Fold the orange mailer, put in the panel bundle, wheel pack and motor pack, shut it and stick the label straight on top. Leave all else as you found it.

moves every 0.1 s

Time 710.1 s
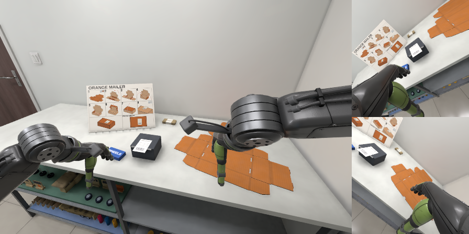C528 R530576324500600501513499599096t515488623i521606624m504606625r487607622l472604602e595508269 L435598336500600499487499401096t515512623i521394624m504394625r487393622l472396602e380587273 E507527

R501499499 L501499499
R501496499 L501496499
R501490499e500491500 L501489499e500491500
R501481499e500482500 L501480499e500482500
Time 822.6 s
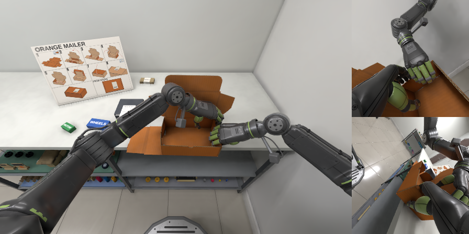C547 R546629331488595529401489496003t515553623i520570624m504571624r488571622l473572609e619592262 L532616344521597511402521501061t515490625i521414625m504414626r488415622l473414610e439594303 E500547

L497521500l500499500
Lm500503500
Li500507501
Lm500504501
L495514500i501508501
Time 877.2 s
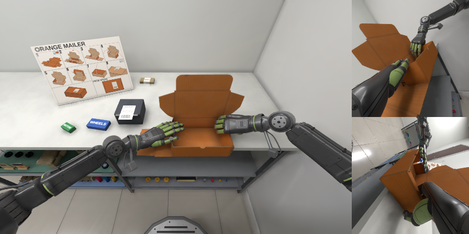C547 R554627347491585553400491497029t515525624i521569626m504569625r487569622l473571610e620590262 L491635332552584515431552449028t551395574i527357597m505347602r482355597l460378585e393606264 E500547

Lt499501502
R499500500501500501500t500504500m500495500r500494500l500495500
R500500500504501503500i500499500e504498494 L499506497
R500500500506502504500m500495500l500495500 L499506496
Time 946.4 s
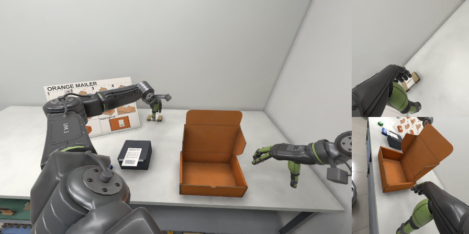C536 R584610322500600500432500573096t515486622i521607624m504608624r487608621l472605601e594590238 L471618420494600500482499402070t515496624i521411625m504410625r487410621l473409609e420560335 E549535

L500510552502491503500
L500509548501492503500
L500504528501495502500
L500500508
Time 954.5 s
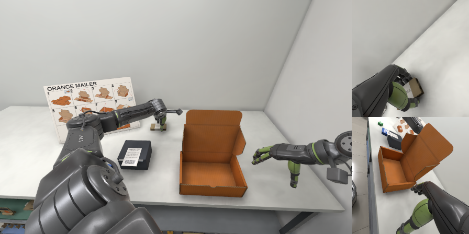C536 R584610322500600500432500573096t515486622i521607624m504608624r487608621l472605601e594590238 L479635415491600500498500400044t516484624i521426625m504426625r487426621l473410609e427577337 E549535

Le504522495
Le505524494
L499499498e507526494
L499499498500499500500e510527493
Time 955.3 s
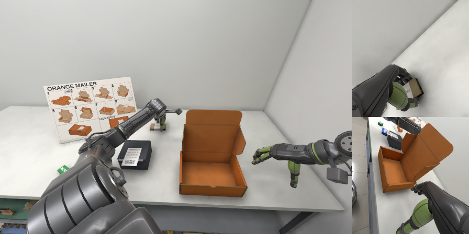C536 R584610322500600500432500573096t515486622i521607624m504608624r487608621l472605601e594590238 L478635415491600500499500400044t515485625i521426625m504426625r487426621l473410609e432596332 E549535

hold
hold
L500482498
L500464498
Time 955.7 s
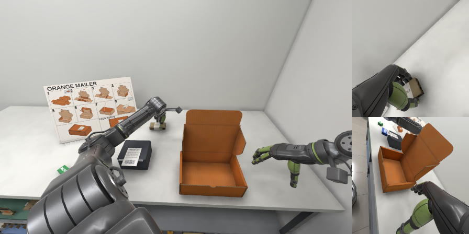C536 R584610322500600499432500573096t515486622i521607624m504608624r487608621l472605601e594590238 L478630414491600500499500400044t515485625i521426625m504426625r487426621l473410609e432596332 E549535

L500454495500502500500
L499455488500504499500
L496463475500508498500
L494476462499512497500
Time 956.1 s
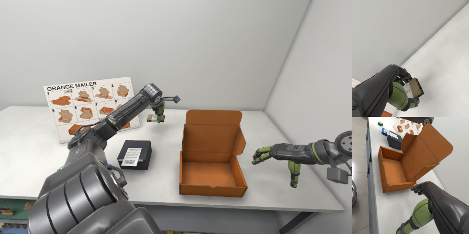C536 R584610322500600500432500573096t515486622i521607624m504608624r487608621l472605601e594590238 L477614407493600501489500401044t515485625i521426625m504426625r487426621l473410609e426589332 E549535

L493485452498515497500e476514474
L492489447498517496500
L491490446499517496500
L491491450499516497500
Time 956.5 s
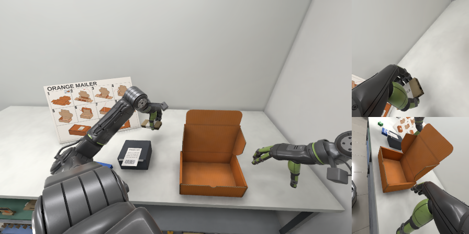C536 R584610322500600499432500573096t515486622i521607624m504608624r487608621l472605601e594590238 L475609385499600501465501406044t515485625i521426625m504426625r487426621l473410609e418598319 E549535

L494495468499510499500
L498498488
hold
hold
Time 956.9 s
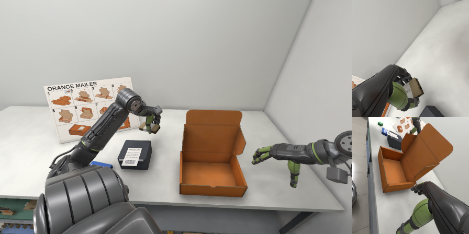C536 R584610322500600499432500573096t515486622i521607624m504608624r487608621l472605601e594590238 L474608380499600500459500409044t515485625i521426625m504426625r487426621l473410609e417601314 E549535

hold
L500499498
hold
L501500498
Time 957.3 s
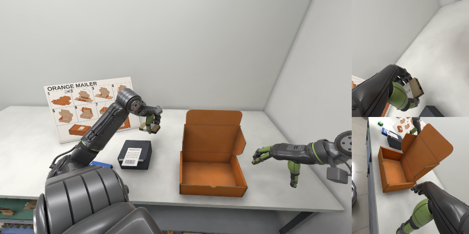C536 R584610322500600500432500573096t515486622i521607624m504608624r487608621l472605601e594590238 L474609380499600500460500409044t515485625i521426625m504426625r487426621l473410609e417601314 E549535

hold
hold
hold
Lt500489498i501505499r501502500 E492502
E468508
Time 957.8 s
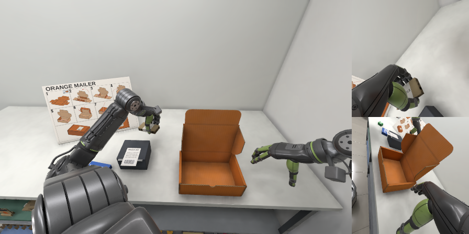C536 R583610322500600500431500573096t515486622i521607624m504608624r487608621l472605601e594590239 L473609379499600500460500408044t515484625i521426625m504425625r487426621l473410609e416601314 E548536

E436516
E405524
E386528
E383529
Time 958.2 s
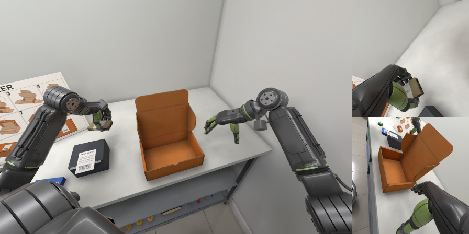C542 R538608349500600500408500539096t515486622i521607624m504608624r487608621l472605601e581588277 L414607357499600500500500400044t515484624i522426625m504425625r488425622l473410609e389599273 E525541

E399525
E430517
hold
hold
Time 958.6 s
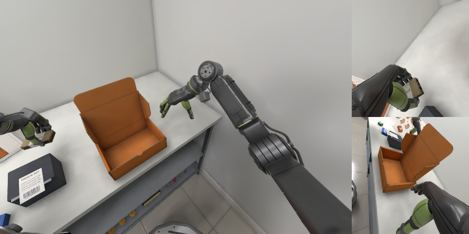C546 R501606355500600500400500510096t515486622i521607624m504608624r487608621l472605601e563587299 L380605326499600500530500405044t515484624i522426625m504425625r488425622l473410609e380598239 E507546

Lt501490499
hold
hold
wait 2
L502498499
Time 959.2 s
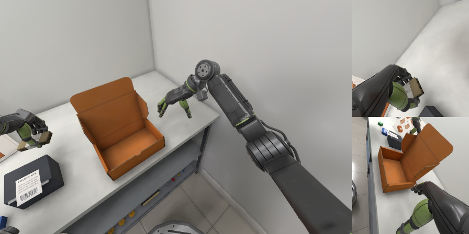C546 R500606355500600500400500509096t515486622i521607624m504608624r487608621l472605601e563586300 L379605325499600500531500405044t516485624i522426625m504425625r488426622l473410609e380598238 E507546

R502499499 L502498500 B500500501
R503499499 L502498502500501500500 B500500502
R504499499500501500500 L503499503 B499499504
R505499500 L504499504501501500500 B499499505
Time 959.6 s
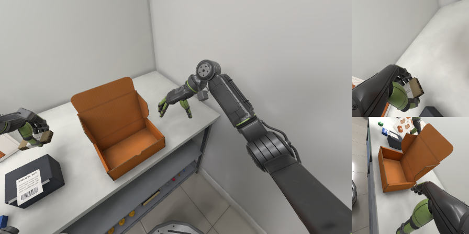C546 R501606355500600500400500509096t515486622i521607624m504608624r487608621l472605601e564587300 L380605326500600499530500405044t516485624i522426625m504425625r488426622l473410609e380597239 E507546

R506499499500501500500 L505498504501501500500 B499499506
R506498500500502500500 L505498505500502500500 B499499507
R507499500500502500500 L505499507500502500500 B499499508
R508499500500502500500 L506499508500502500500 B499499509
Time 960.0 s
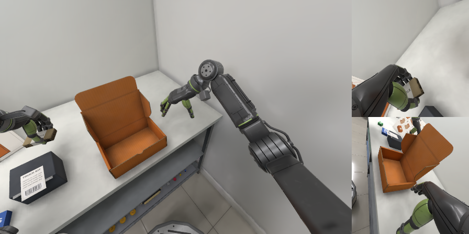C546 R503606356501600500401501512096t515486622i521607624m504608624r487608621l472605601e565587300 L382605329500600500528500404044t516485624i522426625m504425625r488426622l473410609e379596241 E507546

R509499500500502500500 L507498509500502500500 B499499510
R510498500500502500500 L508498510500502500500 B499498511
R511499500500502500500 L509498511501502500500 B499498512
R512499500501503500500 L510498511501503500500 B499498513
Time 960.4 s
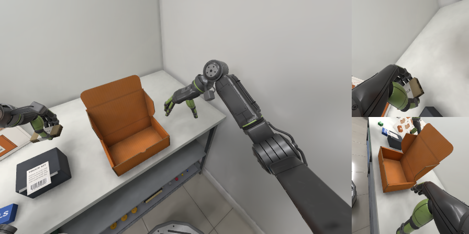C546 R507606356501600499401501515096t515486622i521607624m504608624r487608621l472605601e568588299 L385605334500600500525500403044t516485624i522426625m504425625r488426622l473410609e378593244 E507546

R512499500501503500500 L510498512500503500500 B498498515
R512499500500503500500 L511498513500503500500 B498498515
R513499500500503500500 L512498514501504500500 B498498516
R514499500500503500500 L513499515501504500500e495487511 B498497517
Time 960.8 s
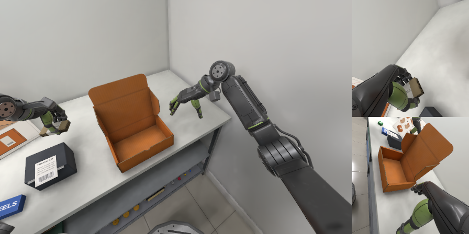C546 R511606357501600500402501519096t515486622i521607624m504608624r487608621l472605601e571589298 L389605339500600500521500402044t516485624i522426625m504425625r488426622l473410609e376589249 E507546

R515499500500504500500 L514499515500504500500 B498497518
R517499499500504500500 L515498515500504500500 B498497518
R516499499500504500500 L515498516501504500500 B498497519
R517499499500504500500 L516498517501504500500 B498497520
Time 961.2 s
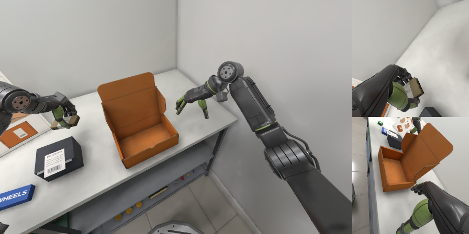C546 R519606357501600500403501525096t515486622i521607624m504608624r487608621l472605601e576590296 L395605347500600500514500401044t516485624i522426625m504425625r488426622l473410609e374583256 E507546

R517499499500504500500 L516498517501504499500e502493518 B498497521
R518499499500504500500 L516498517500504499500 B497497521
R518499498500504500500 L518498517500504500500 B497497522
R519499497500505500500 L519499517501504500500 B497497522
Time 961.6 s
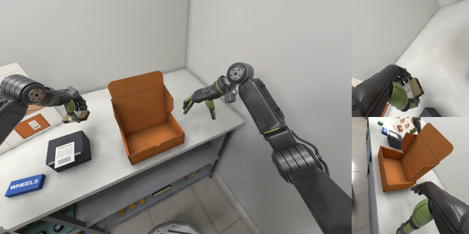C546 R526606357501600500405501531096t515486622i521607624m504608624r487608621l472605601e581591293 L402605355500600499508499400044t516485624i522426625m504425625r488426622l473410609e377583264 E507546

R518499497500505500500 L520498517501505500500 B498496523
R519499497500505500500 L520498517500505500500 B498496523
R520499497500504500500 L521498518500505500500 B497497524
R520499497500504500500 L522499517501505500500 B497497524
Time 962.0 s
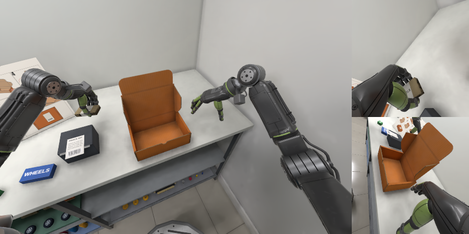C546 R534606356500600500408501538096t515486622i521607624m504608624r487608621l472605601e586592290 L410605363500600499501499400044t516485624i522426625m504425625r488426622l473410609e382587275 E507546

R519498496500505500500 L521499516501505500500 B497496524
R519499495500505500500 L522498516500505500500 B497496524
R521500495500505500500 L524498516500505500500 B497496524
R520499495500505500500 L524498516501505501500 B497496525
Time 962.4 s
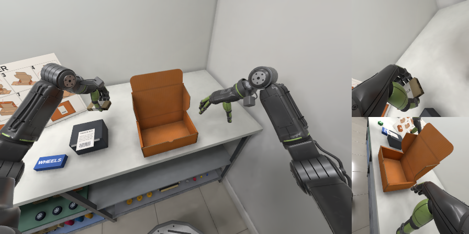C546 R543606354501600500411501545096t515486622i521607624m504608624r487608621l472605601e591593286 L420605371500600500493500400044t516485624i522426625m504425625r488426622l473410609e390589284 E507546

R520498495500505501500 L523498516501505500500 B497496525
R520499494500505500500 L523498515500505500500 B497497525
R519499493500505500500 L524499514500505500500 B498497525
R519499493500505500500 L524498514501505500500 B498496525
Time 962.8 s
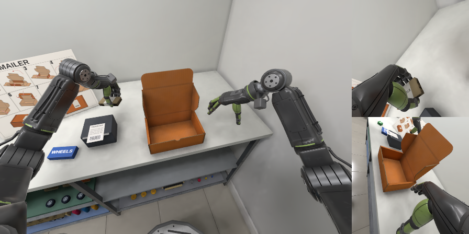C546 R551606352500600500415500552096t515486622i521607624m504608624r487608621l472605601e597594282 L429605378500600500485500401044t516485624i522426625m504425625r488426622l473410609e397589292 E507546

R519500493500505500500 L524498514501505500500 B497496524
R519499493500505500500 L525498512500505500500 B497497523
R518498492500505500500 L524498511500504500500 B497497524
R517499492500504500500 L523499512501504500500 B497496524
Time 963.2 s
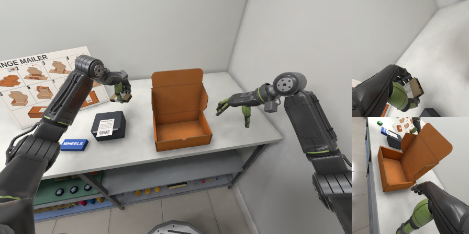C546 R558606350500600500418500558096t515486622i521607624m504608624r487608621l472605601e601595278 L438605384500600500479500402044t516485624i522426625m504425625r488426622l473410609e404588298 E507546

R517499493500504500500 L523499512501505500500 B497496523
R517500492499505500500 L524498510500505500500 B498497522
R516499492500505500500 L524498509500504500500 B498497522
R516499492500504500500 L522499509501504500500t499490499m500503499r500503499 B497497522
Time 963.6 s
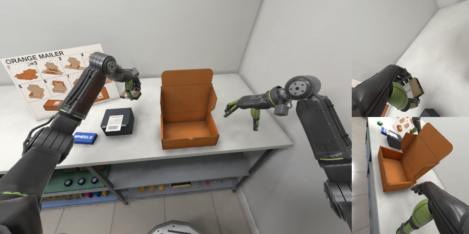C546 R566606347500600500423500564096t515486622i521607624m504608624r487608621l472605601e606596272 L450605390500600500471500404044t516485624i522426625m504425625r488426622l473410609e413587304 E507546

R515499492500504500500 L521499509501504500500 B497497521
R514498491500504500500 L521498507500504500500 B498497521
R513499492500504500500 L521498507500504500500 B498497520
R513499493500504500500 L520500507500504500500 B498497519
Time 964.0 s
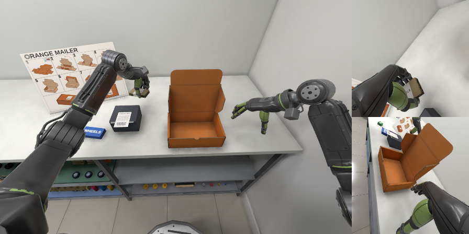C546 R572606343500600500427500569096t515486622i521607624m504608624r487608621l472605601e610596267 L459605394500600500466500406044t516485624i522426625m504426625r488426621l473410609e420585309 E507546

R513499492500503500500 L519499506501504500500 B498497518
R512499491500503500500 L518498505501504500500 B498497518
R511499492500503500500 L518498505500503500500 B498497517
R510499493500503500500 L517499504500503500500 B498498516
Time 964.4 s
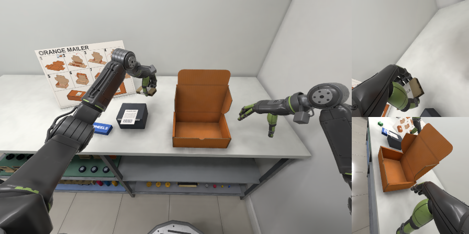C546 R578606340500600500431500572096t515486622i521607624m504608624r487608621l472605601e613596262 L468605397500600500460500408044t516485624i522426625m504426625r488426621l473410609e426583312 E507546

R509499493500503500500 L515499504500503500500 B498498514
R508499493500503500500 L514499504500503500500 B498498514
R508499493500503500500 L513499502500502500500 B499498513
R508499494500503500500 L513499502501502500500 B499498512
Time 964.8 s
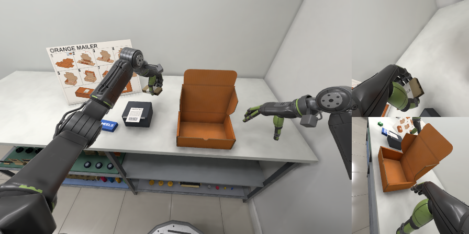C546 R582606338500600500434500575096t515486622i521607624m504608624r487608621l472605601e615595258 L474605399500600500456500410044t516485624i522426625m504426625r488426621l473410609e432581314 E507546

R506499495 L511499503501502500500 B499498511
R505498495500502500500 L510499502500502500500 B499499510
R505498495 L508498501500502500500 B499499509
R504499495500501499500 L507498500 B499499508
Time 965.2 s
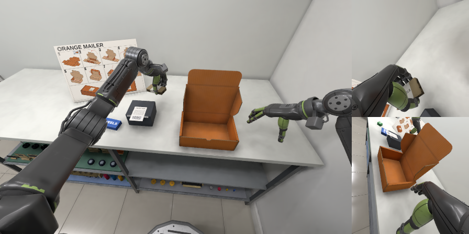C546 R585606336499600500436500577096t515486622i521607624m504608624r487608621l472605601e617595256 L478605400500600500454500411044t516485624i522426625m504426625r488426621l473410609e435579314 E507546

R503499496500501499500 L506499500500501500500 B499499507
R502499497500502500500 L505499500500501500500 B499499505
R502499497 L504499500500501500500 B499499504
L503499500 B500499503
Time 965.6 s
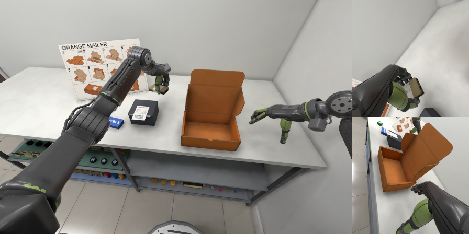C546 R586606335500600500438500578096t515486622i521607624m504608624r487608621l472605601e618595254 L481605401499600500453500412044t516485624i522426625m504426625r488426621l473410609e438579315 E507546

R501498498 L501499500500501499500
L500499500 B500500501
R499499499
hold
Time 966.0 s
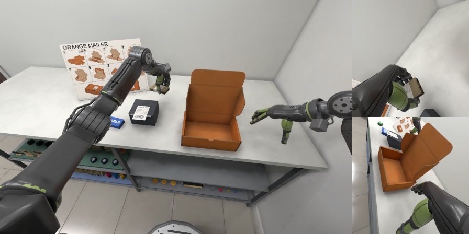C546 R587606334500600500438500578096t515486622i521607624m504608624r487608621l472605601e618595253 L482605401500600500452500413044t516485624i522426625m504426625r488426621l473410609e438578315 E507546

hold
hold
L502499483501507500500
L504499466501515500500
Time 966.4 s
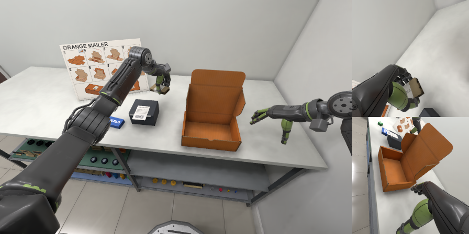C546 R587606334500600500438500578096t515486622i521607624m504608624r487608621l472605601e618595253 L483605400500600500450500413044t516485624i522426625m504426625r488426621l473410609e436580315 E507546

L504499459501518501500
L504498459501518501500
L505499459501518501500
L505499460501518500500
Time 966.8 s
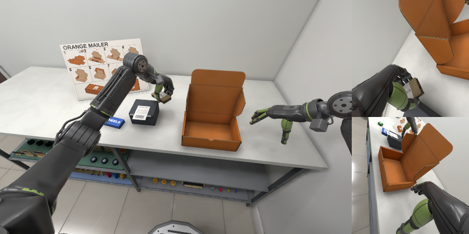C546 R587606334500600500438500578096t515486622i521607624m504608624r487608621l472605601e618595254 L486605381499600503427501432044t516485624i522426625m504426625r488426621l473410609e428589310 E507546

L505499460501518500500
L505499460501518501500
L505498460501518501500
L505499460501518501500
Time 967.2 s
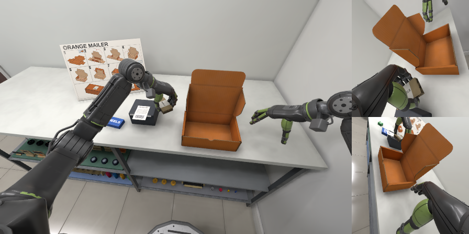C546 R587606334500600500438500578096t515486622i521607624m504608624r487608621l472605601e618595254 L488605366499600505413502451044t516485624i522426625m504426625r488426621l473410609e422593305 E507546

L505499459500518501500
L506499460500518501500
L505500462501518501500
L506502464501518500500
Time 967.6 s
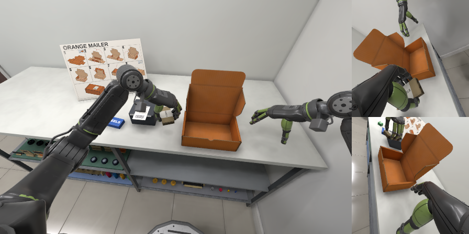C546 R587606334500600500438500578096t515486622i521607624m504608624r487608621l472605601e618595254 L491605347499600508402501479044t516485624i522426625m504426625r488426621l473410609e419596302 E507546

L509506472501517500500
L514509481501515501500
L529507488500509501500
L543503493499504500500
